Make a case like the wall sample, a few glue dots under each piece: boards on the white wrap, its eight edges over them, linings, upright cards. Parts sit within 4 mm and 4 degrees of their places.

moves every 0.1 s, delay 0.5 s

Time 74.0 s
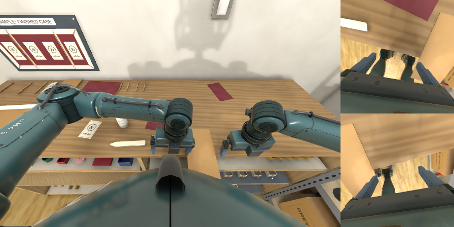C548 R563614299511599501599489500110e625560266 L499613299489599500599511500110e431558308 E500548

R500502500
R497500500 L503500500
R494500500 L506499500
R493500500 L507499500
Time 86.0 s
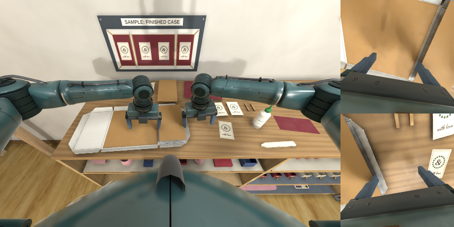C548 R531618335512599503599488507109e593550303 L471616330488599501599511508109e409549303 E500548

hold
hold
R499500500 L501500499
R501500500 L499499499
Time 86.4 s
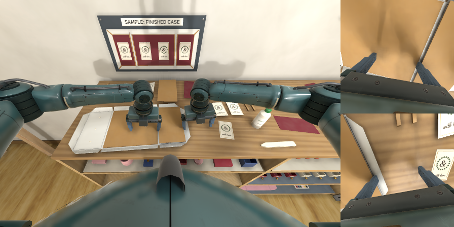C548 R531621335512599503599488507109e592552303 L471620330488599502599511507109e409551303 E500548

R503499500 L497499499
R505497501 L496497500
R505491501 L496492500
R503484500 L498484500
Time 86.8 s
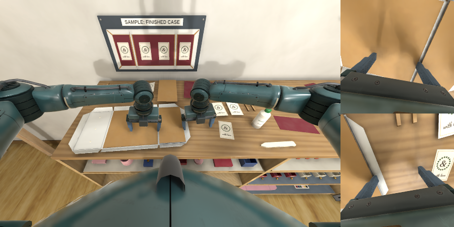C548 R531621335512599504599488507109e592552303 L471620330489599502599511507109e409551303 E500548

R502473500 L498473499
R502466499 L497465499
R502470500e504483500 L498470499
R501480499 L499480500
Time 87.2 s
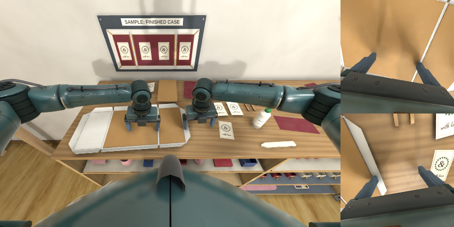C548 R533620335511599503599489507110e594552302 L470619330489599502599511507110e407551302 E500548

R500490500 L500490501
hold
hold
hold
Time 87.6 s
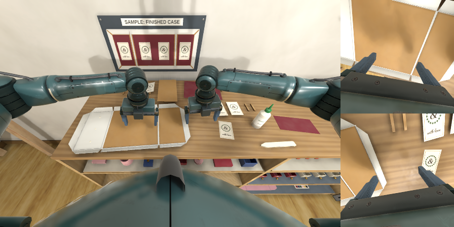C548 R534607335511599504599489507110e596546302 L469606330489599502599510507110e405545302 E500548

R500501506501500500500 L499501507502500500500
R499502514503500501500 L499502516504501500500
R497503527507500501500 L498503530507502500500e505497503
R496504538510501500500 L497504542510502500500e507497504
R496504545512501500500 L496504549512502501500e508500504
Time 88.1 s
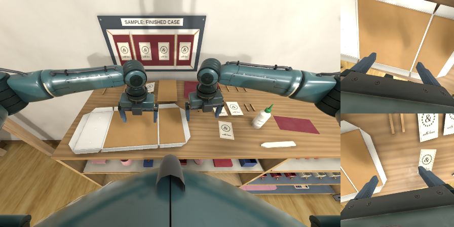C548 R534605335511599504599489507110e596544302 L469603330489599502599511507110e405544302 E500548

R495504549514500500500 L495504553513503501500e510501505
R495505550514500500500 L496504554514503501500e512501506
R495504551514500501500 L496503554514503500500
R495503551514500501500e483503506 L496502554514503500500
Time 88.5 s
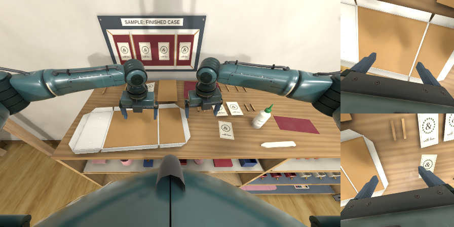C548 R533605342510599509599490506110e595545303 L468604337489599508599510506110e406543302 E500548

R495503550514500501500e480502507 L496503554514503501500
R495503547514500500500 L496503551513503501500
R496503541512500500500 L497503546512503500500
R497503531509500500500 L498502535509502500500
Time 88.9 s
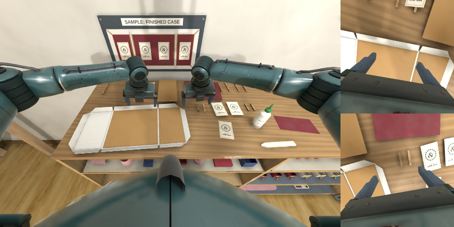C548 R531607362510596527599489503110e588545306 L467606359489596526599510505110e410543305 E500548

R499501520506500500500 L499501522506501500500
R499500509 L500500510503501500500
hold
L500500500
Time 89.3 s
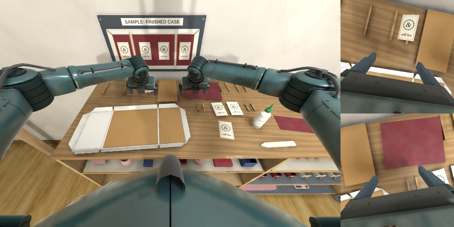C548 R528609385509588547599489501110e577548309 L465607385490588546599510502110e418546307 E500548

hold
hold
hold
R500503506 L500503505
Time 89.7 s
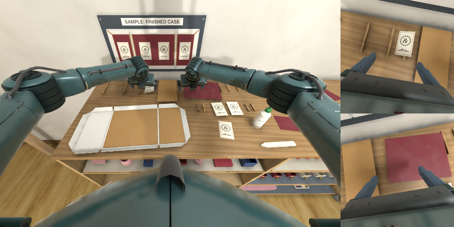C548 R528610393509584553599489500110e574549310 L464608393491585553599510501110e421548308 E500548

R499506513 L499506511
R498510521 L499510519
R498513526 L499513523
R499514521501500501500 L499515518
R500515512 L499515511
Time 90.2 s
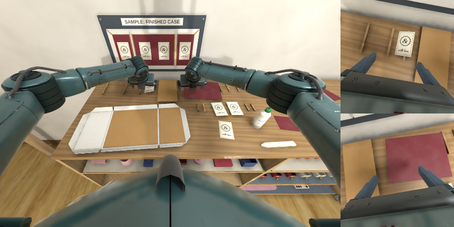C548 R528610393509584553599489500110e573549310 L464608393491584553599510501110e422548308 E500548

R500513505 L500513504
R499511502 L500511501
R500507501 L499506500
L500503500
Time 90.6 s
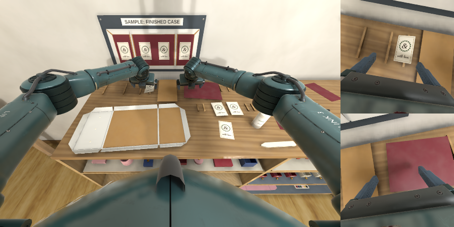C548 R527614401509585552599489500110e564552311 L464612400491585553599510501110e429551310 E500548

R497500500 L504500500
R493500500 L507500500
R493500500 L507500500
R494500500 L505500500
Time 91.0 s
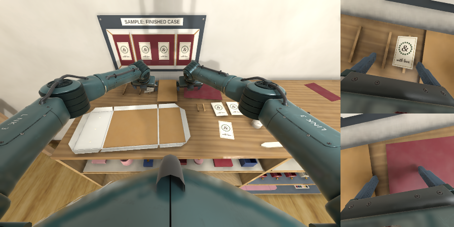C548 R527620404508584553599490500110e557556310 L464618403491585553599510501110e434554310 E500548

L504500500
R496500500500499500500
hold
hold
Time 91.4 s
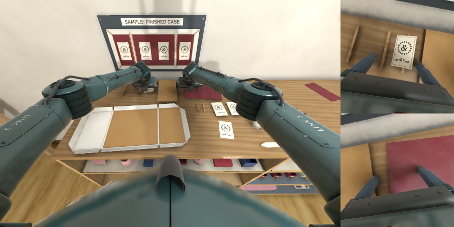C548 R525620404508584553599490501110e555556310 L466618403491584553599510501110e436555310 E500548

R496495499 L504495500
R496489499 L504489500e498491502
R496478499 L504478499
R496471495e516483504 L503470495
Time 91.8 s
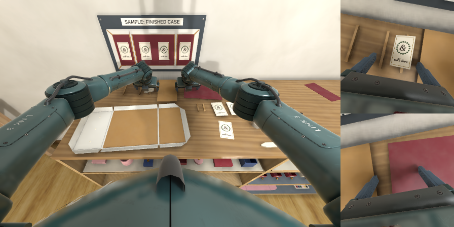C548 R525620404509584553599489500109e554556310 L466618403490584553599511501109e437555310 E500548

R495474482500499501500e531482502 L503473482500500499500
R493481468 L502481468501499499500
R492490459499498501500 L500490458
R492497455 L500496454500499499500
R492500454500498501500 L501499453e468494489
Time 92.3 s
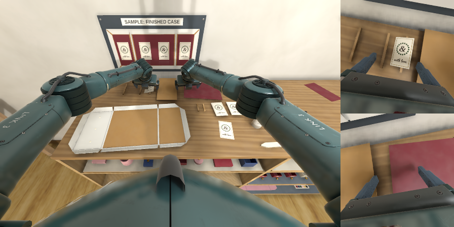C548 R525614404509584553599489500109e558552311 L466612403490584553599511501109e433550310 E500548

R492501453500498501500 L501500453e472495489
R491501453499497501500 L500500452500499498500e475497489
R491501453e518498494 L500500452e477499488
R491501453e516498494 L500500451e478498488
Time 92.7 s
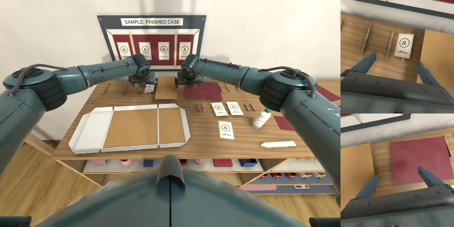C548 R524607390509584553599488501109e575548310 L465605389489584553599512503109e416546307 E500548

R491500453499497502500e512500495 L500500451499499499500
R491501453e511502495 L500500452
R492501453e508503496 L501500453500499499500
R492501456500497501500e505504497 L501500456
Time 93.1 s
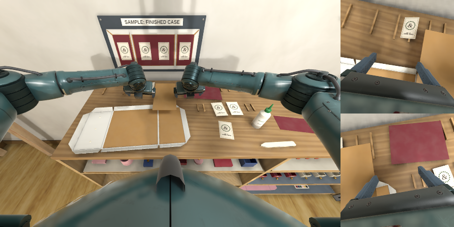C548 R522607371508584554599488503109e584547307 L463605368488584553599511505108e405544302 E500548

R492500462e504503498 L501500462500500498500
R493500472e502502499 L502500473
R494500482499498502500e499500500 L503500483
R495500491 L504500492
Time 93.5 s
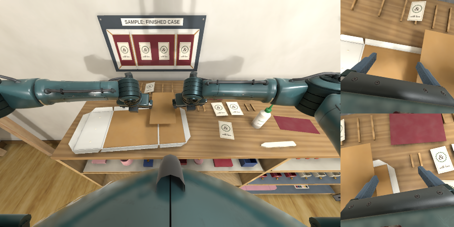C548 R521607354507584554599488504108e588547305 L462606350487584552599512506108e399544298 E500548

L504500497
L504499499500500498500
R495500498 L504499500
hold
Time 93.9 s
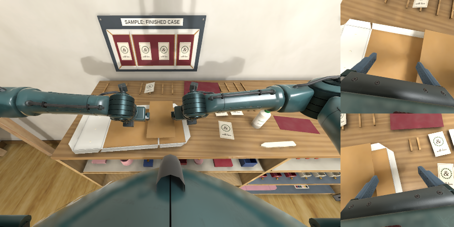C548 R519607339507584554599488506108e590549305 L460605334486584552599512508108e395545295 E500548

B500502500
R495499498 B500505500
B500510500
B500514500
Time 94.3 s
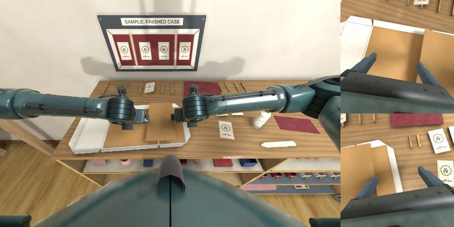C548 R519607337507584554599488506108e590548304 L460605332486584552599512508108e395545295 E500548

B500517500
B500521500
B499524500
B499527500
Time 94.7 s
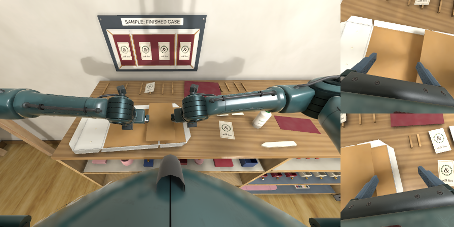C548 R519607337507584554599488506108e589548304 L460605332486584552599512508108e394545295 E500548

R495499498 B500530501
B500533501
B500535500
B499536500
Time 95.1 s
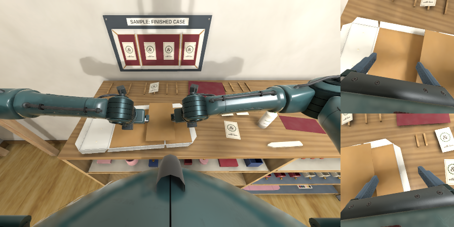C548 R519607337507584554599488506108e590548304 L460605332486584552599512508108e395545295 E500548

B499537500
B499538500
B500538500
B500538501
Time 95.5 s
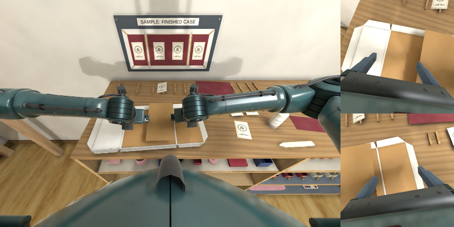C548 R519607337507584554599488506108e590548304 L460605332486584552599512508108e395545295 E500548

B500538501
B499536500
B499534500
B500533500
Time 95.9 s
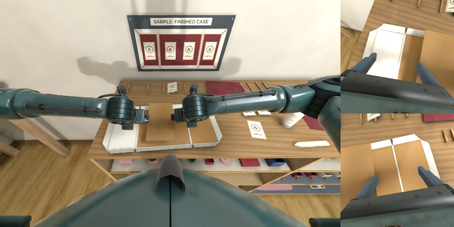C548 R519607337507584554599488506108e590548305 L460605332486584552599512508108e395545295 E500548

B500531500
B500529500
B499526501
B499522501
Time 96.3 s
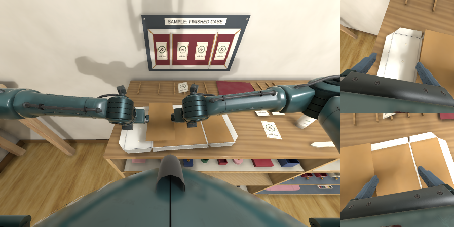C548 R519607337507584554599488506108e590548304 L460606332486584552599512508108e395545295 E500548

B500519500
B500515500
B500511500
B500507500
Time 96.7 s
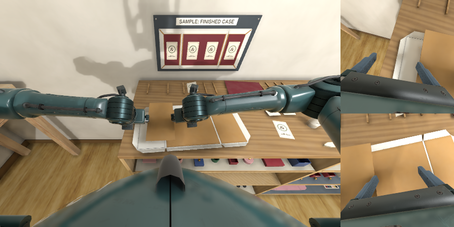C548 R519607337507584554599488506108e590548304 L460606332486584552599512508108e395545295 E500548

hold
hold
hold
hold
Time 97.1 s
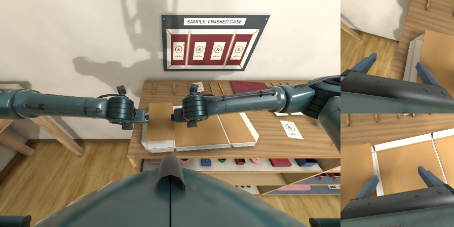C548 R519607337507584554599488506108e590548304 L460606332486584552599512508108e394545295 E500548

hold
R495502498 L504502499
R496506498500497502500 L505506498501500499500
R496511498 L505511496501499499500
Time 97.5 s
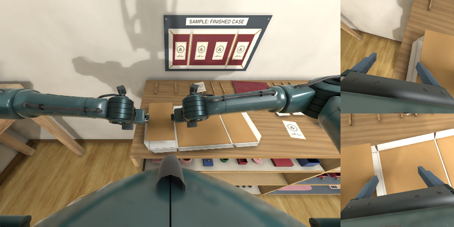C548 R519607337507584554599488506108e590548304 L460605332486584552599512508108e395545295 E500548

R496515498499496501500 L505514496500498498500
R495513498499496501500 L505513496
R495508498 L505508498501499498500
R495504498 L504504499
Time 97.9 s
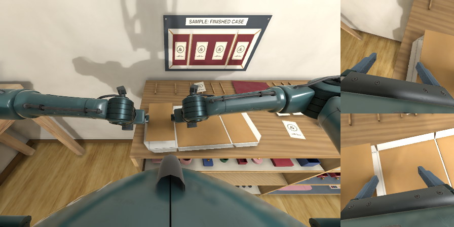C548 R519609337506584554599488507108e590549304 L460607332485584552599512509108e395546295 E500548

hold
L504499500
R496500498500498502500
hold
